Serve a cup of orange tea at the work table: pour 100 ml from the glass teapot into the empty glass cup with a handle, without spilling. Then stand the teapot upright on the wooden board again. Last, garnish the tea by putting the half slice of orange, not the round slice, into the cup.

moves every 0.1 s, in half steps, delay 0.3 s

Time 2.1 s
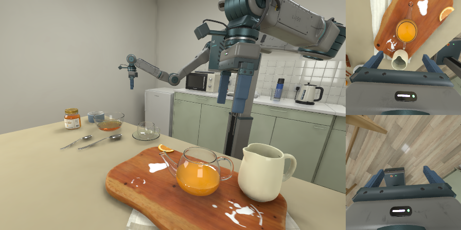C516 R424548577500600500481500598110e506527594 L537527344495600495502505600110e619480391

L505510507
hold
hold
hold
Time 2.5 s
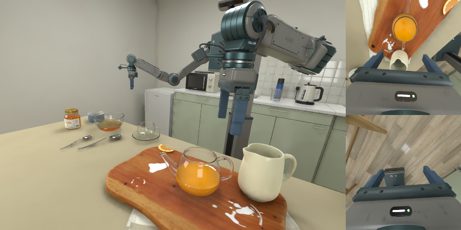C516 R424548577500600500481500598110e506527594 L538536345500600500506500600110e615490393

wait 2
L506494505
hold
L506494505
hold
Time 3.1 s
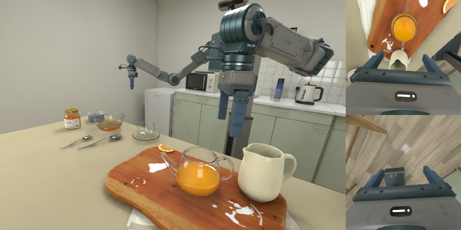C516 R424548577500600500481500598110e506527594 L538537345500600500506500600110e615491393

hold
L506510502500500500485
L509530502500500500460
L514560501499500502460
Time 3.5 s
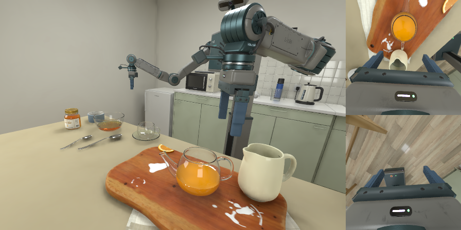C516 R424548577500600500481500598110e506527594 L539536345500600500506500600110e616490393

L516582500499500502460
L517598501
L514600501500502500460
L510594500500502500464
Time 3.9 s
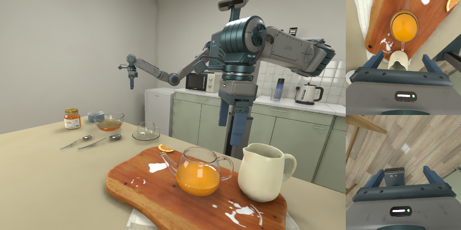C516 R424548577500600500481500598110e506527594 L540544345500600500506500600102e616491394

L503586503
L500572503
L501558506
L502544504
